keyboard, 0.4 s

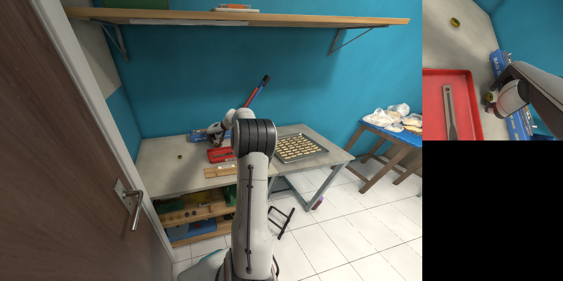R 34 600 791, 14 96 23, -84 0 54, 20, tips 22 37 176, 22 96 178, 9 62 105, -14 57 94, -30 55 85. Camera 1423, 0 59 81, 100 0 0

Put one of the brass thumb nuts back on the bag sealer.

> x8 thumb 0 4 0 index 0 -6 0
